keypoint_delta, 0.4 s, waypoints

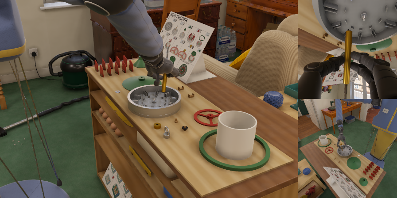R 65 562 1331, 21 61 76, -96 0 27, 12, tips 0 -17 176, 15 17 177, -15 17 177. Base. Camera 706, 0 46 89, 100 1 0

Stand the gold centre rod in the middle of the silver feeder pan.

R530520469389450545411450519t500519492i500485494m500485494 B500501500
